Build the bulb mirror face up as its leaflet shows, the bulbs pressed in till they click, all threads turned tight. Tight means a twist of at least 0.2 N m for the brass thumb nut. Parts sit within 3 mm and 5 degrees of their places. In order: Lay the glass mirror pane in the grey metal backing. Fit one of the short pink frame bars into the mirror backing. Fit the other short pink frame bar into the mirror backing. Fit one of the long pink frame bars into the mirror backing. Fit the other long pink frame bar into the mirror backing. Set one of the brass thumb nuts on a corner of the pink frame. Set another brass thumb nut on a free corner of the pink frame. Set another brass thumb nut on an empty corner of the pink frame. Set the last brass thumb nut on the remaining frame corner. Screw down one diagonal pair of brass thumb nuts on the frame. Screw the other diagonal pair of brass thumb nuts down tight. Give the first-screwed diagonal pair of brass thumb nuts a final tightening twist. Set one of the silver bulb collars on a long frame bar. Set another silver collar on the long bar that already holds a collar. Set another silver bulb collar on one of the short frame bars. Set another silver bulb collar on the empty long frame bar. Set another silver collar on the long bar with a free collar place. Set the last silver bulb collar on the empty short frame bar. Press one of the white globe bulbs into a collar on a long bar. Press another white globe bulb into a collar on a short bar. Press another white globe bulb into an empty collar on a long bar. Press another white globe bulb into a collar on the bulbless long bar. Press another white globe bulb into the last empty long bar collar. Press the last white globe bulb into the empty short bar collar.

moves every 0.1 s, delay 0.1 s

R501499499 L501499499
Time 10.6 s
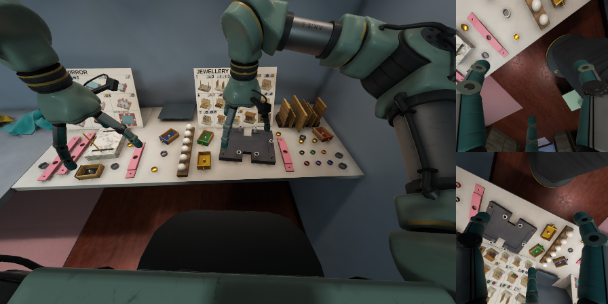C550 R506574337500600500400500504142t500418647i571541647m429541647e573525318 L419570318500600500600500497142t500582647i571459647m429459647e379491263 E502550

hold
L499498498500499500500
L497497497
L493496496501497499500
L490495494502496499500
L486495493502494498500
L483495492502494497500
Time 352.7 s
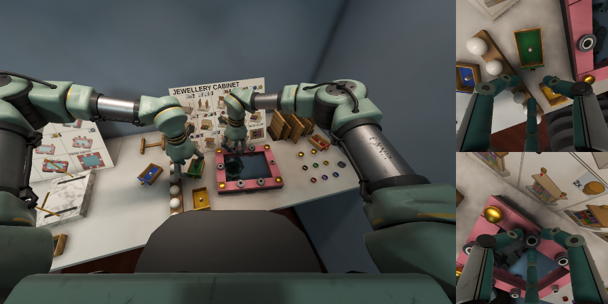C550 R506630364500600500597500525036t500474646i523513647m478513646e561549325 L460618331501600500597499526044t500530646i526485647m474485647e395539311 E500550

Rm498501500
hold
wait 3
R501497499
R500485499
R504472498
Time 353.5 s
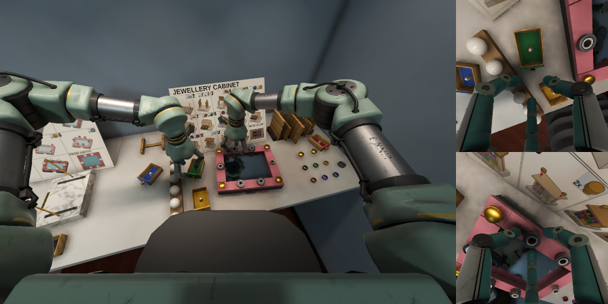C550 R506630364500600500597500525044t500470647i526515647m474515647e561549325 L460618331501600500597499526044t500530646i526485647m474485647e395539311 E500550

R519464497500501500500
R538466494500503500500i499500500
R556476492500504500500t500504499i495497498m505497498
R567486492500505500500t500502500i498499500m502499500
R572493491500505499500t500503499i496498499m504498499
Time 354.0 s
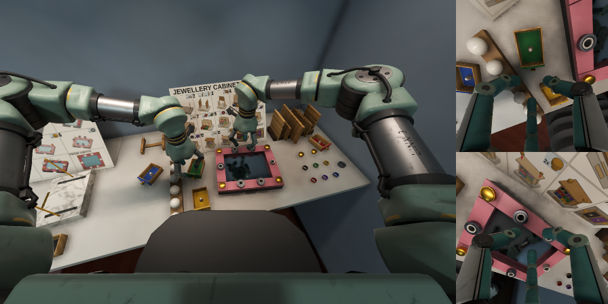C550 R517619363500600500597500523039t500472646i524514646m476514646e570541323 L460618331501600500597499526044t500530646i526485647m474485647e395539312 E500550

R573496491500505499500t500499501i501501501m498501501
R572498491500505499500m499501501
R571499491500505499500t500499501
R571499491500505499500
R571498491500505499500
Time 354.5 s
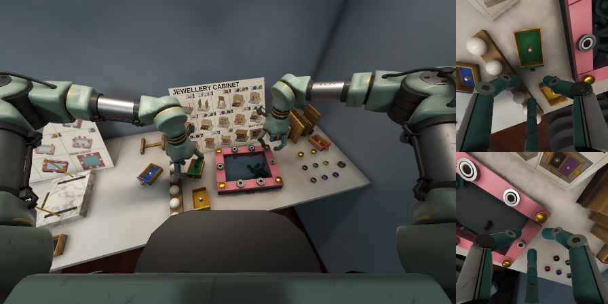C550 R546618359501600501599499516040t500472647i524514647m476514647e593539314 L460618331501600500597499526044t500530646i526485647m474485647e395539312 E500550

R572499491500506499500
R572498491501506499500
R572498491501506499500
R571498491500505499500
R571499491500505499500
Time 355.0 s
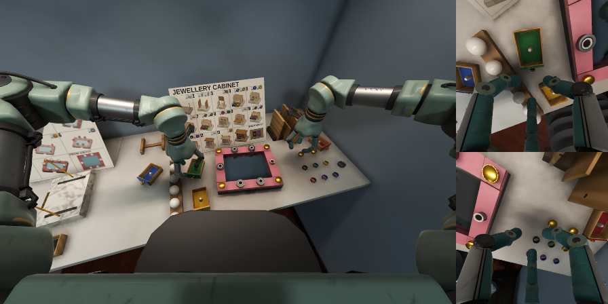C550 R575618356502600502600498508040t500472647i524514647m476514647e612538302 L460618331501600500597499526044t500530646i526485647m474485647e395539312 E500550

R571499491500505499500
R571499491500505499500
R571498491501505499500
R571500491500505499500
R570502491501505499500
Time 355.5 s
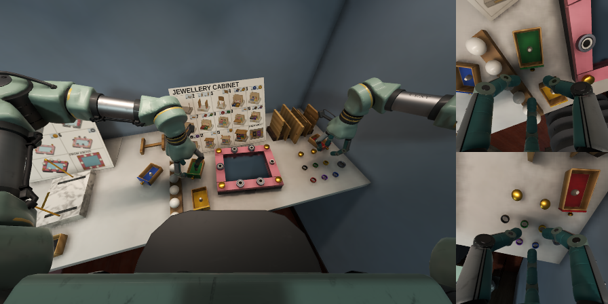C550 R603618353503600501600497501040t500472647i524514647m476514647e623540289 L460618331501600500597499526044t500530646i526485647m474485647e395539312 E500550

R567510491500505499500
R560518492500505499500
R542524494500504499500
R523524496
R507517498
